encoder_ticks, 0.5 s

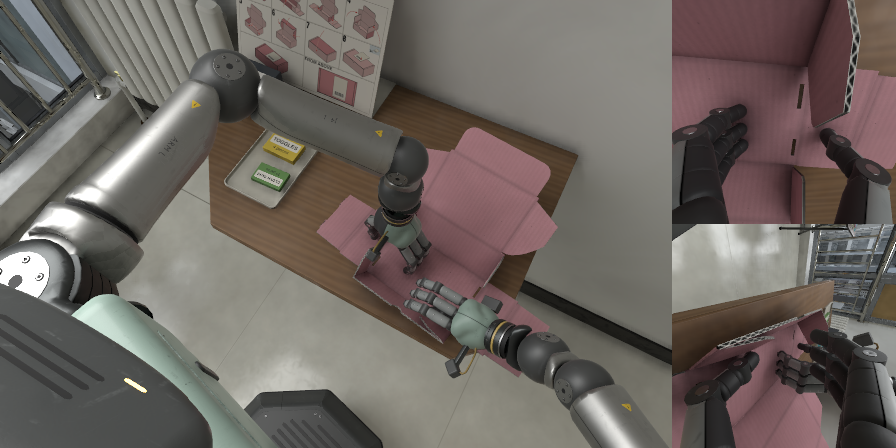R joints 74 47 -109 102 -17 22 40, 470 -22 59, -4 85 -53, -22 51 83, 58, tips 0 -38 144, 23 38 146, 0 38 146, -23 38 146. L joints 90 22 -113 89 -66 0 71, 536 111 20, 0 -1 -100, -7 100 -1, 84, tips 0 51 145, 23 -50 147, 0 -50 146, -23 -50 146. Torso joints 742. Base. Camera 185 -116 913, 31 35 -88, 68 -73 -6
2888,2588,804,3208,1853,2299,2507,58,0,-38,144,23,38,146,0,38,146,-23,38,146,3067,2296,762,3057,1293,2051,2853,84,0,51,145,23,-50,147,0,-50,146,-23,-50,146,742,0,0,2048

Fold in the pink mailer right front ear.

2909,2642,818,3196,1827,2347,2512,60,0,-40,145,23,38,146,0,38,146,-23,38,146,3062,2286,756,3047,1291,2049,2854,84,0,51,145,23,-50,147,0,-51,147,-23,-53,147,742,0,0,2048
